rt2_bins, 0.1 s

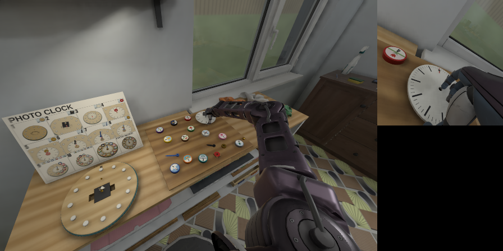R 613 -462 32, 14 6 -99, 91 -40 10, 42, tips 13 2 99, 13 77 100, 5 37 62, -9 34 56, -18 33 50. Base. Camera 123 -45 555, 64 -37 -67, -50 -87 0

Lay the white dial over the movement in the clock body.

0 128 128 126 128 128 128 120 128 128 128 128 128 128 128 128 128 128 128 128 128 128 128 128 128 128
